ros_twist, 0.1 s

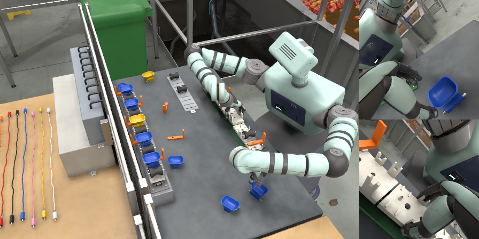R 307 -170 897, -1 0 -100, -95 32 1, 50, tips 13 6 104, 18 68 105, 4 69 105. L 517 162 925, 0 1 -100, 100 5 0, 57, tips 13 -4 104, 18 -74 105, 3 -74 105. Base. Camera 1178 563 1904, -44 -59 -68, -79 61 -2

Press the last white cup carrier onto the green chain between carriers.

right_twist: {linear: {x: -0.002, y: -0.003, z: -0.029}, angular: {x: -0.25, y: 0.07, z: 0.00}}
right_gripper: {position: 0.035}
right_thumb: {thumb_x: 0.000, thumb_y: 0.020, thumb_z: -0.020}
right_index: {index_x: 0.000, index_y: -0.010, index_z: -0.010}
right_middle: {middle_x: 0.000, middle_y: 0.000, middle_z: 0.000}
left_twist: {linear: {x: 0.000, y: 0.000, z: 0.000}, angular: {x: 0.00, y: 0.00, z: 0.00}}
left_gripper: {position: 0.057}
left_thumb: {thumb_x: 0.000, thumb_y: 0.000, thumb_z: 0.000}
left_index: {index_x: 0.000, index_y: 0.000, index_z: 0.000}
left_middle: {middle_x: 0.000, middle_y: 0.000, middle_z: 0.000}
cmd_vel: {linear: {x: 0.000, y: 0.000}, angular: {z: 0.00}}
